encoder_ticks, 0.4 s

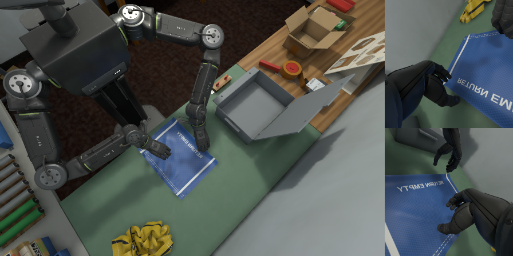R joints 58 32 -90 117 25 -69 65, 434 -6 85, 0 0 -100, 89 46 0, 44, tips 12 11 105, 18 67 105, 3 68 105, -11 68 102, -23 70 92. L joints 78 47 -108 104 41 -40 54, 529 148 82, 1 2 -100, -88 47 0, 44, tips 12 -11 104, 18 -67 105, 3 -68 106, -10 -68 102, -23 -70 92. Torso joints 781. Base. Camera 690 -35 951, -26 23 -94, 67 74 -1
2703,2415,1024,3374,2328,1267,2793,44,12,11,105,18,67,105,3,68,105,-11,68,102,-23,70,92,2932,2586,822,3228,2517,1598,2657,44,12,-11,104,18,-67,105,3,-68,106,-10,-68,102,-23,-70,92,781,0,0,2048

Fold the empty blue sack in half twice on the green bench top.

2661,2420,1069,3327,2271,1172,2931,44,12,11,105,18,68,105,3,67,105,-12,68,103,-23,69,92,2827,2574,897,3337,2338,1347,2978,44,13,-11,104,18,-68,105,3,-68,105,-10,-68,102,-23,-70,92,781,0,0,2048
